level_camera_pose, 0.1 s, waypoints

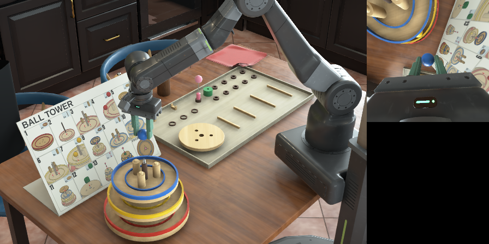R -128 968 1423, 0 100 1, -91 0 41, 33. Base. Camera 1152, 0 55 84, 100 1 0
R468742606500600501409500541033 B500500500

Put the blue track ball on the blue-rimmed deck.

R466740599500600500412500547000
